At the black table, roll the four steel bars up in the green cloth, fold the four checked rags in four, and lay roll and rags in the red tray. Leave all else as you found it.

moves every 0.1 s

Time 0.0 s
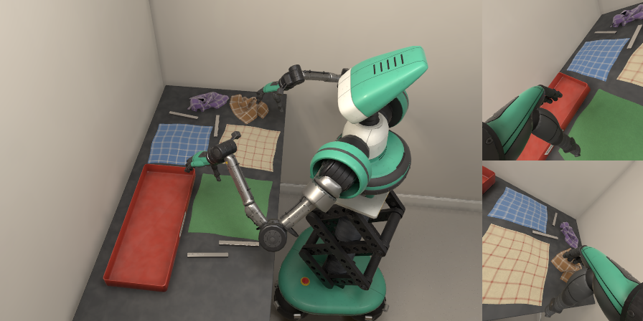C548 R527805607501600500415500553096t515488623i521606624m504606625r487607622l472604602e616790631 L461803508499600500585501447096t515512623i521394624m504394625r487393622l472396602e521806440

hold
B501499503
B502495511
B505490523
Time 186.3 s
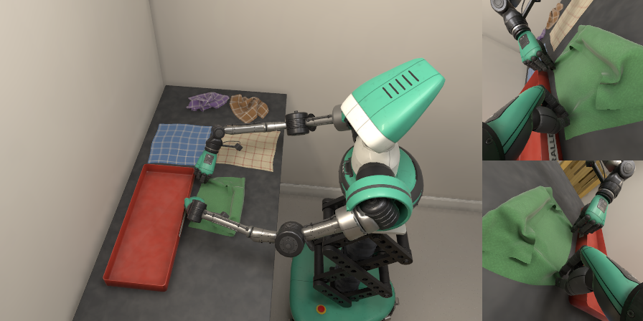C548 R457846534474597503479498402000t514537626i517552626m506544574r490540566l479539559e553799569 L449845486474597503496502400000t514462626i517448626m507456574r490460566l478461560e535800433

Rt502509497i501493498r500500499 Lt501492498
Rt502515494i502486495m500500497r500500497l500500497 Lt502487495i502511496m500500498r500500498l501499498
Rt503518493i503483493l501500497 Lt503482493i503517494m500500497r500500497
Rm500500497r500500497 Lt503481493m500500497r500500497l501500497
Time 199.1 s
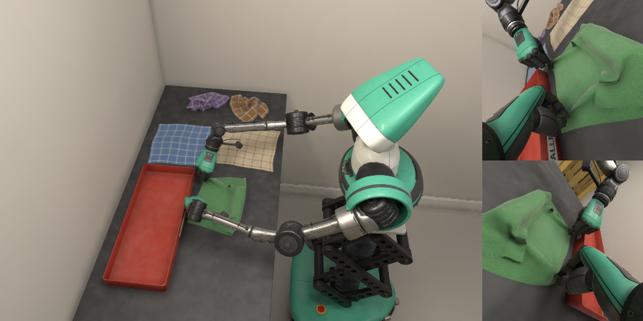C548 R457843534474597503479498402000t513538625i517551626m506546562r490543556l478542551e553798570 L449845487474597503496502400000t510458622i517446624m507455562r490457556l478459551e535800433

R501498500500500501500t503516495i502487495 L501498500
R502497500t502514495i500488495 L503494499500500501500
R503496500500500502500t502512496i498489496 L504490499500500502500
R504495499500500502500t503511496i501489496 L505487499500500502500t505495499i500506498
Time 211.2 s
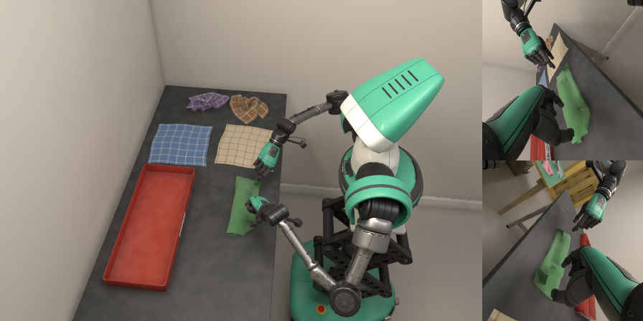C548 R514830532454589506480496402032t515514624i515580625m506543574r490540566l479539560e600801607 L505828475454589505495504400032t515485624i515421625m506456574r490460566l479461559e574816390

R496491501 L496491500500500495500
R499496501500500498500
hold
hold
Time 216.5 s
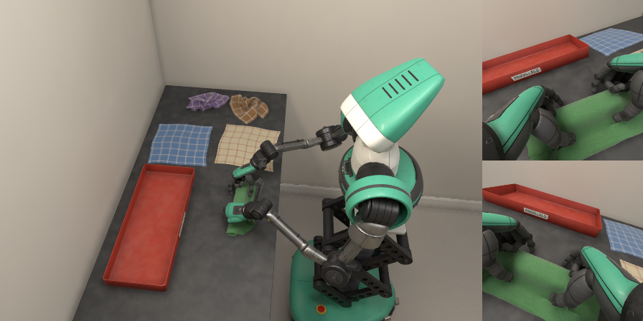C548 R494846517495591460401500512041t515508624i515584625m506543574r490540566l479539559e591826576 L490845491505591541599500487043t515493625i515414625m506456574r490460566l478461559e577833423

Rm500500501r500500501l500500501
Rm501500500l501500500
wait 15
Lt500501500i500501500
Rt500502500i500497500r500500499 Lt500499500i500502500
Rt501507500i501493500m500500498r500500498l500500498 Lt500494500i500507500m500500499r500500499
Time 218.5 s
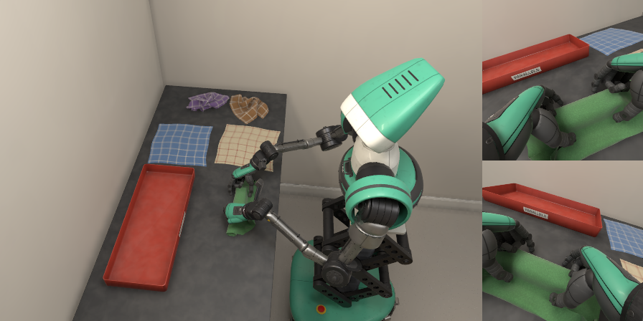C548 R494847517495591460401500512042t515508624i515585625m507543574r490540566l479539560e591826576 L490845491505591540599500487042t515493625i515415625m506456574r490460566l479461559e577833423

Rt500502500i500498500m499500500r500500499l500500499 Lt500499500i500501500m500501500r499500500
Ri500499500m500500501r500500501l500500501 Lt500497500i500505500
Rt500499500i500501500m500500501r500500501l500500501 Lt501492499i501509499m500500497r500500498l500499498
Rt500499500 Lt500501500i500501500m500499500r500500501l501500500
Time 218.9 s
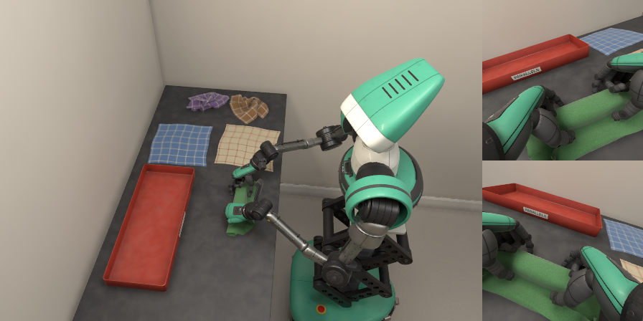C548 R494847517495591460401500512037t515511624i515582625m506543574r490540566l479539560e591826576 L490845491505591540599500487033t515487624i515422625m506457573r490460565l478461559e577833423

Rt500501500i500499500 Lt500493500i500507500m500499500r501500500
Rt500507500i500492500m500500499r500500499l500500499 L500500500t500501500i500496500m500500502r500500501
Rt500503500i500498500m500501500r500501500l501500500 Li500497500l500500501
Rt500506499i500494499m500500499 Lt500502500
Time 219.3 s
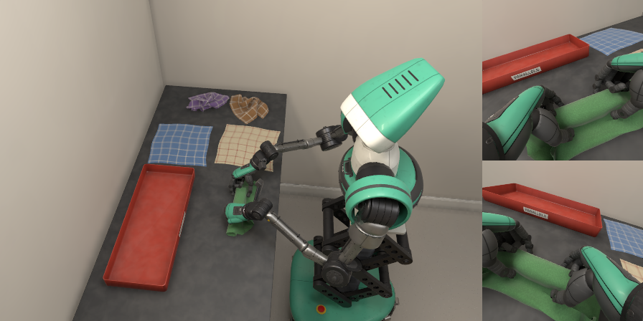C548 R494847517495591460401500512031t515514624i515577626m506544574r490540566l479539559e591826576 L490845491505591540599500487032t515486624i515422625m506456574r490460566l479461559e577833423

Rt500499500i500503500m500500501r500500501
Rt500499500i500501500 Lt500499500
Rt500500501 Lt500497500i500503500
Rt500501500 Lt500492499i500507499m500500499r500500499l500500499
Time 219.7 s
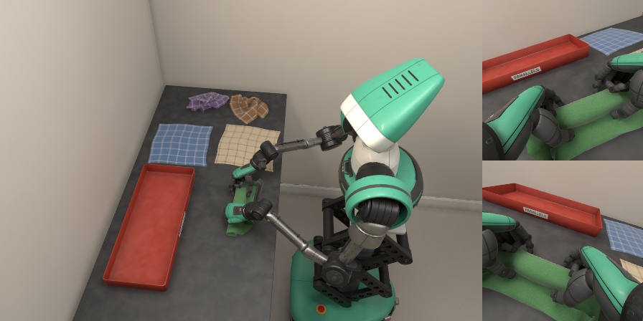C548 R494847517495591460401500512032t515514624i515578625m506544574r490540567l479539560e591826576 L490845491505591540599500487031t515485624i515421625m506456574r490460566l479461560e577833423

Rt500502500i500499500 Lt501484498i501515498m500500497r500500497l500500497
R500501500t500508499i500492499m500500499r500500498l500500499 Lt500499500i500501500m500500501r500500501l500499500
Rt500516498i501484498m500500497r500500497l500500497 L500500500t500496500i500503500m500500501r500500501l501500500
Rt500501500i500500501m499500500r499500500l499500500 Lt500497500i500502500m500500498r500499498l500499498
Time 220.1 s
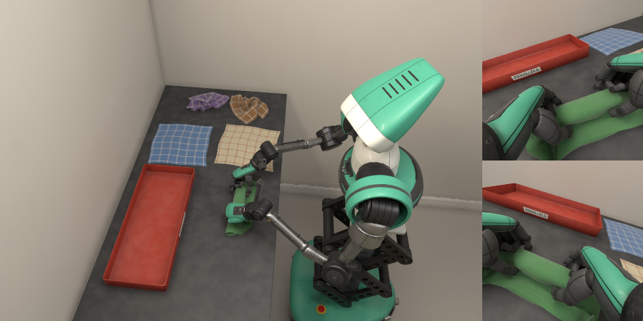C548 R494847517495591460401500512021t516521624i516570624m506544573r490540565l479539558e591826576 L490845491505591541599500487021t515479624i515428625m506457574r490460566l479461559e578833423

Rt500503500i500499500m500500501r500500501l500500501 Lt500495499i500505499r500500497
Rt500508499i500493499m500500498r500501498l500500499 Lt500494499i500505500m500500497r500500497l500500497
Ri501490498r500500497 Lt500493499i500506499m500500497r500500497l500499498
Rt500509499m500500497r500500497l501501497 Lt500488498i501511498m500500497l501499498
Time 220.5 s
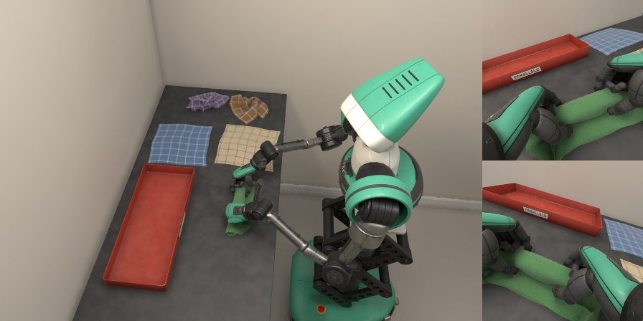C548 R494847517495591460401500512019t516523624i515569625m506544571r490540563l479539557e591826576 L490845491505591540599500487019t515477624i515430625m506456569r490459561l478460555e578833423

Rt500510498i501491498m500500497r500500497 L500501500t501483496i502517496m500500497r500500497l501499498
Rt500511498i501490498m500500497l501501498 Lt502477493i503522493m500500497r500499497l500499498
Rt500516496i501485496m500500497r500500497l500500498 Lt502471491i504527491m500500497l500500498
Rm500500497l500500498 Lt503467488i505532487r500499498l500500498
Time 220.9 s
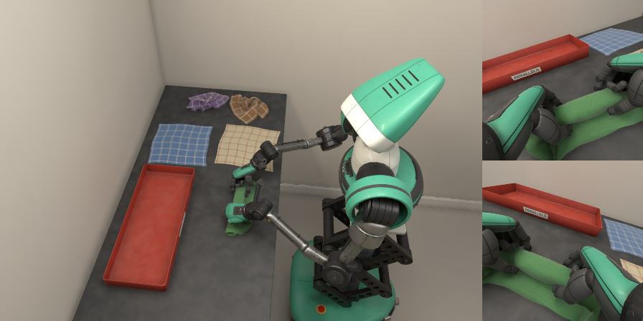C548 R494847517495591460401500512019t516523624i515569625m506544568r490540560l479540555e591826576 L490845491505591541599500487018t515476624i514431625m506456565r490459558l478459553e578833423

Rt501520495i502481495m500500497r500501497l500500498 Lt503465487i506533487m500499498
Rt502524493i504478493m500500497l500501498 Lt503465487r499499498l500499499
Rt502527492i504475492m500501498l500501498 Li502534486
Rt502531490i504471490m500501498r500501499 Lt504465487m500499499r500499499
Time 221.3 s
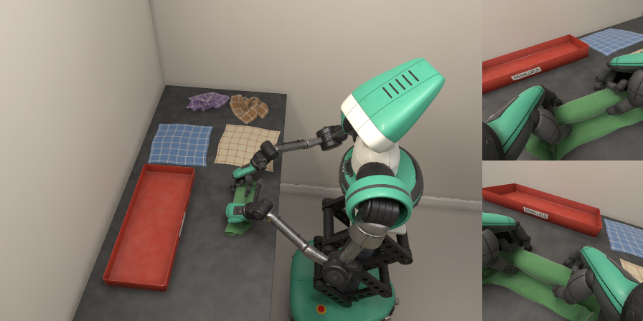C548 R494847517495591460401500512019t515523624i515569625m506544564r490541557l478541552e591826576 L490845491505591541599500487018t514476624i514431625m506455563r490458556l478458551e578833423

Rt503534488i505468488l500501499
Rt503536486i506467486r499501499 Li506535486
Rt503537486i506467486r499501499
Ri506466486 Li506534486
Rt503537486
Lt504464486
R500501500500500500500 Lt504463486i506534486
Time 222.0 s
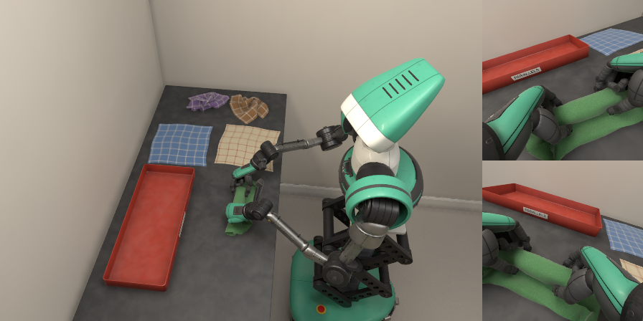C548 R494847517495591460401500512019t516523624i516568625m506545563r490543556l478542551e591826576 L490845491505591541599500487018t515476624i515431625m506455563r490457556l478458551e578833423

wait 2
R500500500 L499501500
R499499500 L499499500
R498497500 L498497500
R498494500t503534488i505468488 L498495500
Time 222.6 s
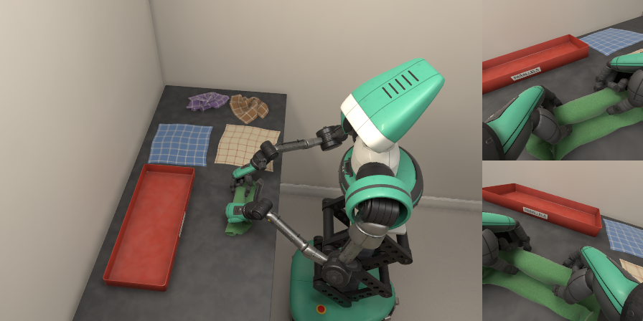C548 R494847517495591460401500513018t516523624i516569625m506545563r490543556l478542551e591826576 L490845491505591540599500487018t514476624i514431625m506455563r490457556l478458551e577833423

R498492500t502529491i503473491r500501499 L497493500t504466488i506532488
R498491501t503533488i506469488 L498491500t505463486i507536485
R498491500t504537486i507465485 L498490500
R499492500t504538485i507463484 L499492500
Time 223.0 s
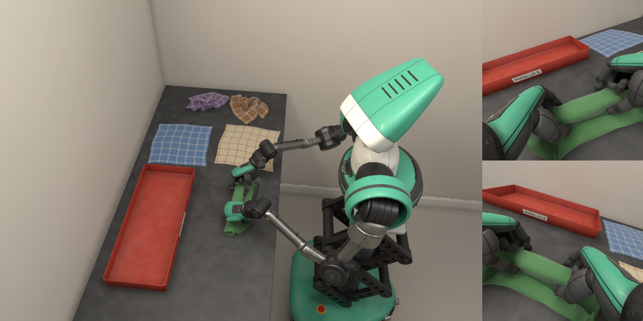C548 R493845517495591460401500513018t515524624i514569626m506545563r490543556l478542551e589826576 L489843491505591540599500487018t514475624i514430625m506455563r490457556l478458551e576832424

R499492500 L499493499
L500495499
hold
hold
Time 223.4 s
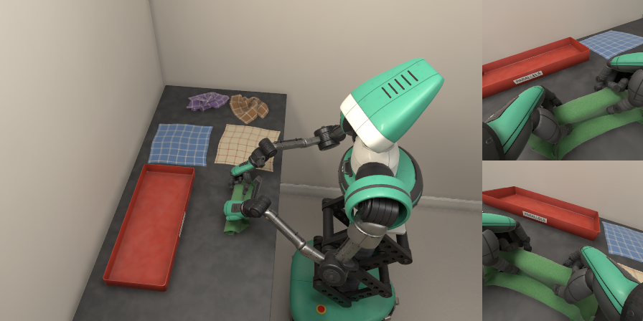C548 R492843517495591460401500513018t515524624i515569626m506545563r490543556l478542551e588826576 L488842491505591540599500487018t514475624i514430625m506455563r490457556l478458551e575832424

hold
hold
L501498500
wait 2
R500497501 L500497500
R499496501 L499495500
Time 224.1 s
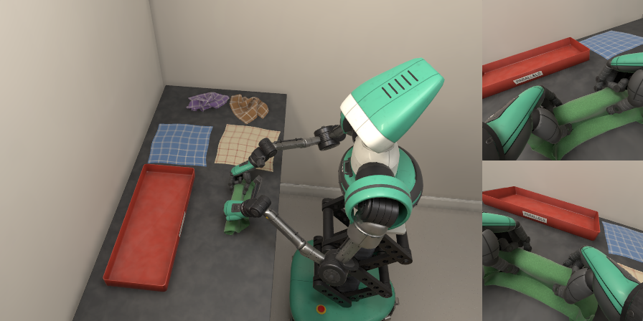C548 R492843517495591460401500513018t515524624i515569626m506545563r490543556l478542551e588826576 L488841491505591540599500487018t514475624i514430625m506455563r490457556l478458551e575832424

R496493501 L496493500
R494492501 L493492500
R491489501 L491490500
R490489502 L491489501
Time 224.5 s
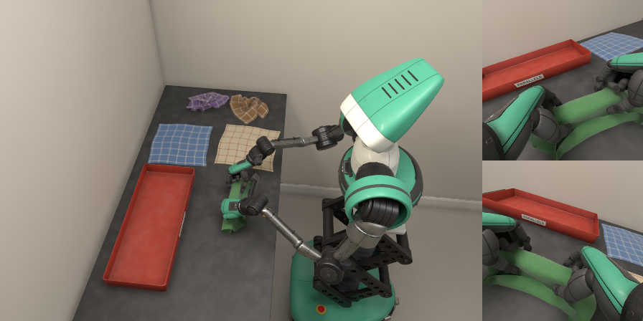C548 R489840517495591460401500512018t515524624i515569626m506545563r490543556l478542551e586825575 L485839492505591540599500487018t514475624i514430625m506455563r490457556l478458551e572831425

R490488502 L490488501
R491489502 L490488501
R491488501 L490488501
R490488501 L490488500e486493498
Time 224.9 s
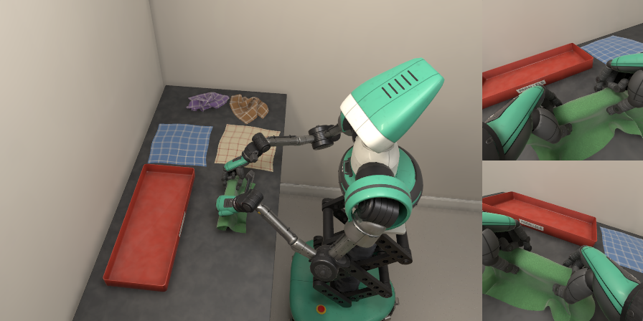C548 R485836518495591460401500513018t515524624i515569626m506545563r490543556l478542551e582823574 L481835492505591541599500487018t515475624i514430625m506455563r490457556l478458551e567829427

R490488501 L490488501e484491494
R490488501 L490488501e484491494
R491489502 L491490501e488493498
R493490502 L493491500
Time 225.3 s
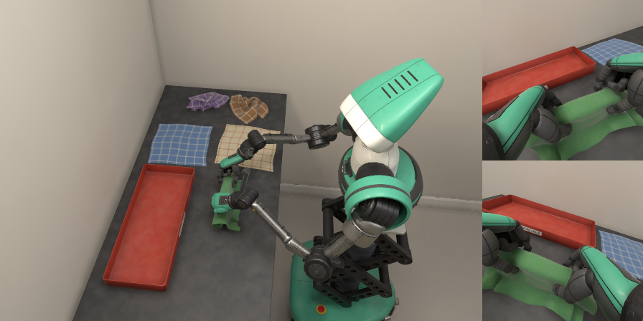C548 R481833519495591460401500513018t515524624i515569626m506545563r490543556l478542551e577821573 L477831493505591540599500487018t515475624i514430625m506455563r490457556l478458551e562826425

R495492501 L495492500
R497495501 L497494500
hold
hold
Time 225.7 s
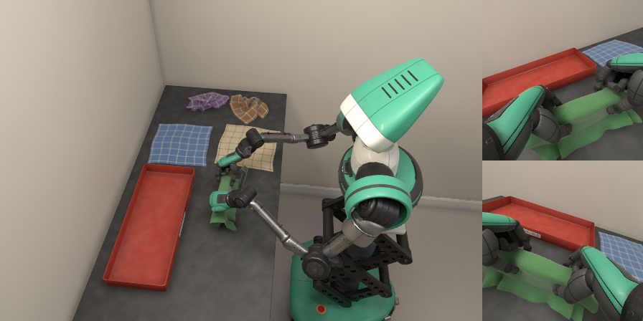C548 R479831519495591460401500513018t515524624i515569626m506545563r490543556l478542551e575820573 L476830493505591540599500487018t515475624i514430625m506455563r490457556l478458551e560825426

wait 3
R501497500
R502497500
hold
hold
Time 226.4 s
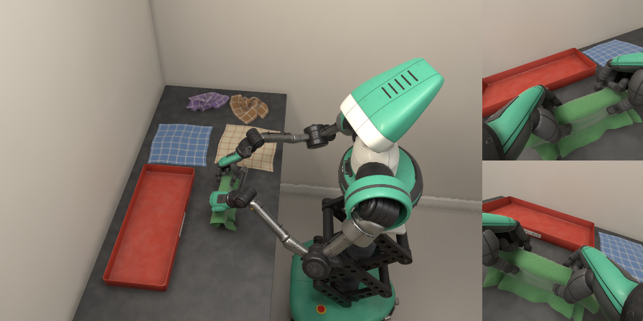C548 R479831519495591460401500513018t515524624i515569626m506545563r490543556l478542551e576820573 L476830493505591541599500487018t515475624i514430625m506455563r490457556l478458551e560825426

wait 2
R500496501 L499496499
R498494501 L498494500
R496491501 L495491500
R494489501 L494489500
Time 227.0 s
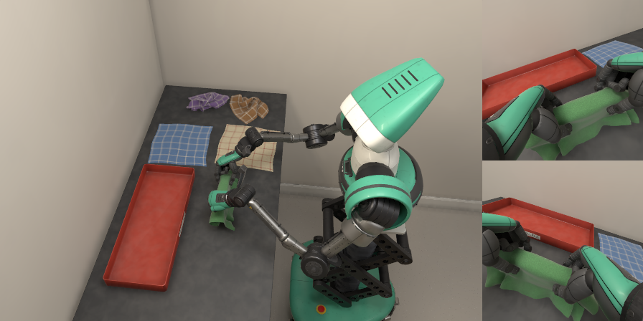C548 R478829519495591460401500513018t515524624i515569626m506545563r490543556l478542551e574820573 L474828493505591540599500487018t514475624i514430625m506455563r490457556l478458551e559824426

R493487502 L492486500
R492486502 L492486501
R492486502 L492486501
R493487501 L493487500
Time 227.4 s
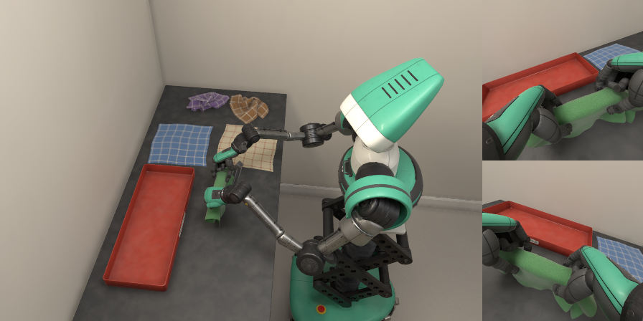C548 R475825519495591460401500513018t515524624i515569626m506545563r490543556l478542551e571818572 L471824494505591540599500487018t515475624i514430625m506455563r490457556l478458551e555822428

R495490501 L495489500
R497492501 L497493500
L499495500
hold
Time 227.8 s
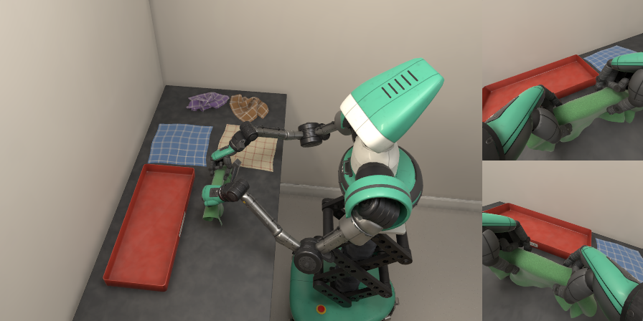C548 R473823520495591460401500513018t515524624i515569626m506545563r490543556l478542551e569816571 L469822494505591541599500487018t515475624i514430625m506455563r490457556l478458551e553820429

hold
hold
hold
hold
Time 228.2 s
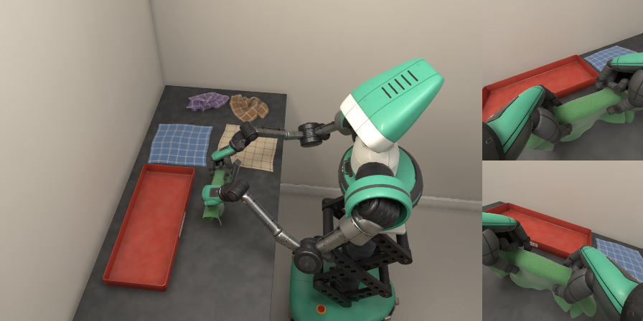C548 R473823520495591460401500513018t515524624i515569626m506545563r490543556l478542551e569816571 L469822494505591541599500487018t515475624i514430625m506455563r490457556l478458551e553820429

hold
hold
hold
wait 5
R503499500 L503499499
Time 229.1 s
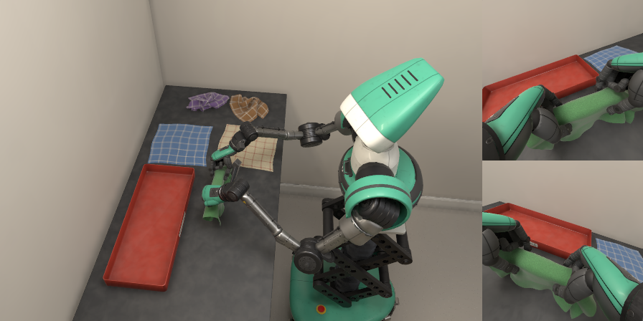C548 R473823520495591460401500513018t515524624i515569626m506545563r490543556l478542551e569816571 L469822494505591541599500487018t515475624i514430625m506455563r490457556l478458551e553820429

R506500500 L505500498
R509503499 L509503498
R512504499 L512505498
R514506499 L514507498
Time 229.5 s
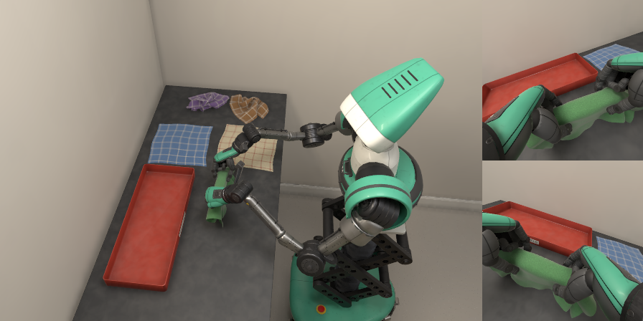C548 R477825519495591460401500513018t515524624i515569626m506545563r490543556l478542551e571818572 L473824493505591540599500487018t515475624i514430625m506455563r490457556l478458551e555822428

R515507499 L515507498
R515507499 L515507497
R515507499 L515507497
R515507499 L514507497
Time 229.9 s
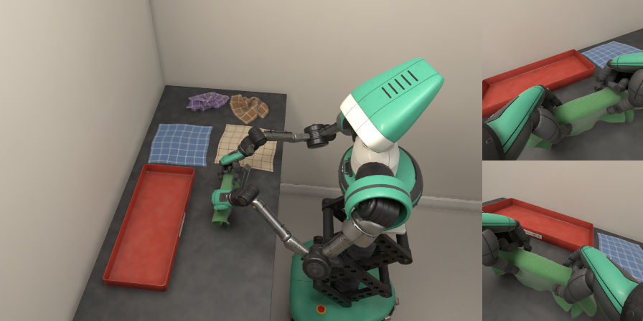C548 R482829518495591460401500513018t515524624i515569626m506545563r490543556l478542551e576820573 L479828493505591541599500487018t515475624i514430625m506455563r490457556l478458551e560825426

R515507499 L514507498
R515507498 L514507498
R515508499 L514507498
R514507499 L515507497
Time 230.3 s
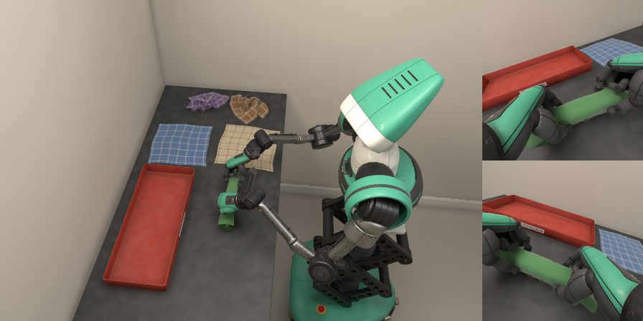C548 R488833518495591460401500513018t515525624i515569626m506545563r490543556l478542551e581823575 L484831492505591541599500487018t514475624i514431625m506455563r490457556l478458551e565828423

R514508499 L515507497
R515507498 L514507497
R515507498 L514508497
R514507499 L514507498
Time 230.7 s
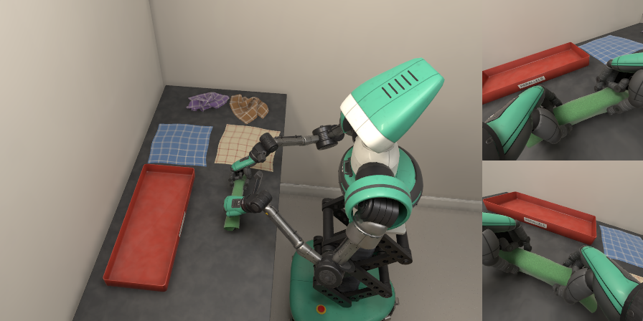C548 R493836517495591460401500513018t515524624i515569626m506545563r490543556l478542551e586825576 L489835491505591540599500487018t515475624i514431625m506455563r490457556l478458551e571830421

R514507499 L514507498
R513507499 L513507498
R513507499 L512507497
R512507499 L511506498
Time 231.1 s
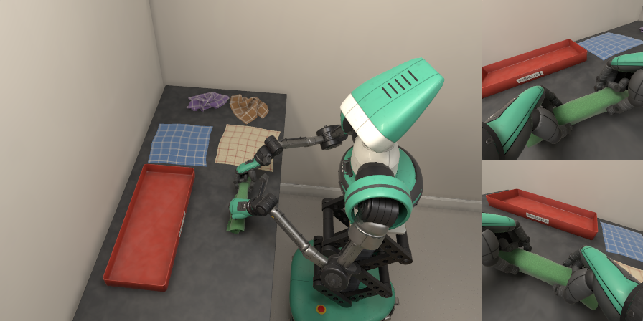C548 R498840516495591460401500513018t515524624i515569626m506545563r490543556l478542551e591826577 L494839491505591541599500487018t515475624i514431625m506455563r490457556l478458551e576831419

R512507499 L511507498
R511506499e509500505 L511506498
R511506499e509500505 L511506498
R508504500e507500504 L508504498
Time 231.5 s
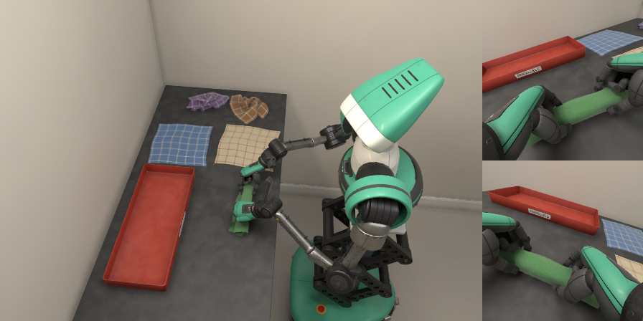C548 R502843516495591460401500513018t515524624i515569626m506545563r490543556l478542551e595826578 L498842490505591540599500487018t515475624i514431625m506455563r490457556l478458551e580832417

R506502500 L506502499
hold
L501499499
hold
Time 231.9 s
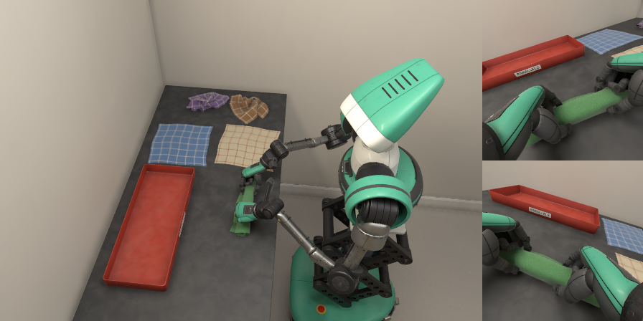C548 R503844516495591460401500513018t515524624i515569626m506545563r490543556l478542551e597827579 L499843490505591541599500487018t515475624i514431625m506455563r490457556l478458551e582832417

hold
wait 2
R501500501 L501499499
R502501501 L502501499
R503503500 L503503499
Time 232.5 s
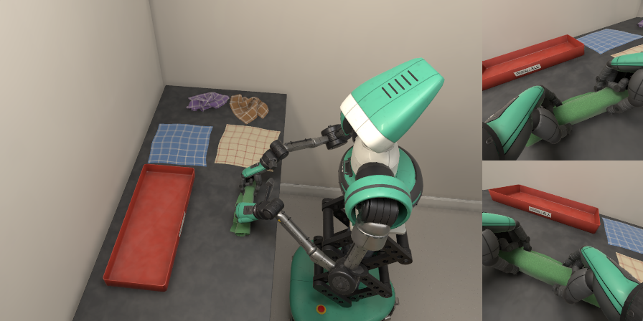C548 R503845516495591460401500512018t515524624i515569626m506545563r490543556l478542551e597827579 L500843490505591541599500487018t515475624i514430625m506455563r490457556l478458551e582832416

R504504500 L503504499
R504504500 L503503499
R503503501 L503502499
hold
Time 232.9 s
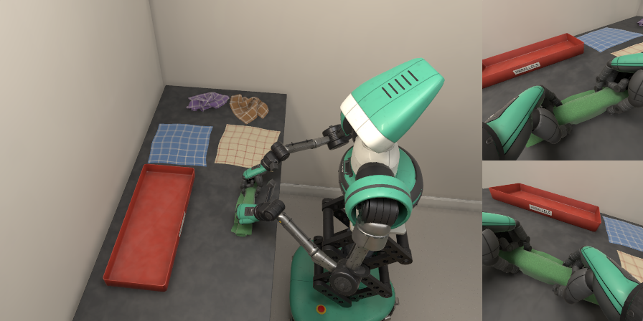C548 R504846516495591460401500512018t515525624i515569626m506545563r490543556l478542551e599827579 L501845490505591541599500487018t515475624i514430625m506455563r490457556l478458551e584833416

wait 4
Rt503536486i506464485
Rt503533488i505467487 Lt504466488i506534487
Rt502526492i504473491 Lt503472491i505528491
R501500500t502524493i503476492 L500500500t502474492i504526492
